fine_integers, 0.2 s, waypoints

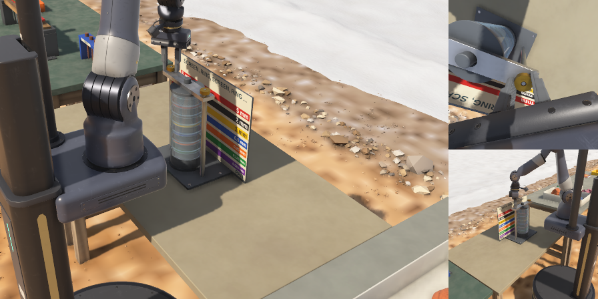R 370 243 310, 0 0 -100, -64 77 0, 27. Base. Camera -413 -1075 975, 51 67 -53, 81 -58 5
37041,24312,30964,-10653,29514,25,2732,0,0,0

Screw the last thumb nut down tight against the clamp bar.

37103,24332,31012,-3333,31207,128,1759,2,5,0
